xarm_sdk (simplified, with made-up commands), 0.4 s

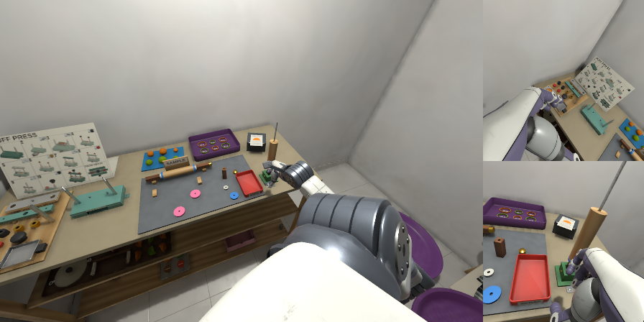R 361 -528 146, 36 12 -93, 55 -83 10, 31, tips 16 14 117, 16 76 107, 6 44 73, -10 40 66, -21 39 59. L 540 297 466, 39 -71 -58, -79 -58 18, 96, tips 15 12 123, 21 -106 124, 4 -106 125, -13 -107 122, -28 -104 102. Base. Head -49 42. Camera 105 -62 724, 49 -56 -67, -75 -66 0
right.set_servo_cartesian([360.6, -528.4, 146.4, 173.6, -21.4, 36.2])
right.set_gripper_position(270)
right.move_thumb(15.8, 14.2, 116.8)
right.move_index(16.3, 75.6, 107.5)
right.move_middle(6.1, 43.7, 73.3)
right.move_ring(-9.8, 40.2, 65.7)
right.move_little(-21.2, 39.3, 59.0)
left.set_servo_cartesian([540.1, 296.8, 466.4, 162.6, -52.6, -39.6])
left.set_gripper_position(850)
left.move_thumb(15.0, 12.0, 123.1)
left.move_index(21.1, -105.6, 124.2)
left.move_middle(4.0, -106.2, 125.3)
left.move_ring(-12.6, -106.9, 121.5)
left.move_little(-28.1, -104.4, 102.2)
base.move(0.0, 0.0, 0.0)
head.move(-48.8, 42.4)

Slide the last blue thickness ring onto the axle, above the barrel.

right.set_servo_cartesian([398.9, -485.1, 109.5, 175.7, -11.0, 49.1])
right.set_gripper_position(262)
right.move_thumb(14.9, 15.7, 109.2)
right.move_index(16.0, 75.4, 106.7)
right.move_middle(6.1, 42.7, 73.3)
right.move_ring(-9.8, 40.2, 64.7)
right.move_little(-21.3, 39.7, 59.8)
left.set_servo_cartesian([540.2, 296.6, 466.4, 162.7, -52.6, -39.6])
